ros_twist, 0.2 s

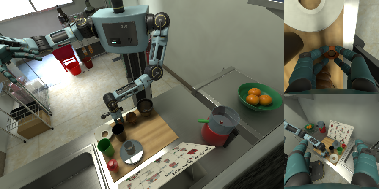R 526 -274 556, 17 88 -45, 97 -23 -10, 112, tips 19 -66 131, 19 66 131, -19 66 131, -19 -66 131. L 441 -33 36, 0 0 -100, -82 -57 0, 13, tips 19 15 130, 19 -14 130, -19 -15 130, -19 15 131. Base. Camera 894 287 825, -65 -19 -73, -15 98 -12

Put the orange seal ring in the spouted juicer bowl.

right_twist: {linear: {x: 0.000, y: 0.000, z: 0.000}, angular: {x: 0.00, y: 0.00, z: 0.00}}
right_gripper: {position: 0.112}
right_thumb: {thumb_x: 0.000, thumb_y: 0.000, thumb_z: 0.000}
right_index: {index_x: 0.000, index_y: 0.000, index_z: 0.000}
right_middle: {middle_x: 0.000, middle_y: 0.000, middle_z: 0.000}
right_ring: {ring_x: 0.000, ring_y: 0.000, ring_z: 0.000}
left_twist: {linear: {x: 0.000, y: -0.001, z: 0.034}, angular: {x: 0.00, y: 0.00, z: 0.00}}
left_gripper: {position: 0.000}
left_thumb: {thumb_x: 0.000, thumb_y: -0.019, thumb_z: -0.005}
left_index: {index_x: 0.000, index_y: 0.020, index_z: -0.005}
left_middle: {middle_x: 0.000, middle_y: 0.024, middle_z: -0.004}
left_ring: {ring_x: 0.000, ring_y: -0.025, ring_z: -0.004}
cmd_vel: {linear: {x: 0.000, y: 0.000}, angular: {z: 0.00}}
